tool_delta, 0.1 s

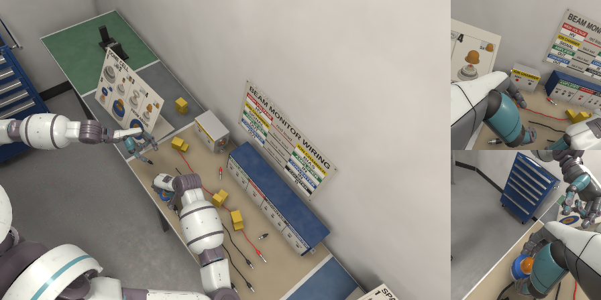R -154 1375 559, 0 100 -2, -78 1 62, 47, tips 20 22 153, 34 89 154, 9 89 154. L -229 1265 701, 63 63 -46, -59 0 -81, 29, tips 21 -24 153, 22 -92 155, 9 -54 92. Camera 2293, 7 86 50, 100 -8 0

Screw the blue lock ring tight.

R500499506500499542485t504527494i499486498m500489498 L501499500500500500501t500500500i500499500m500500500
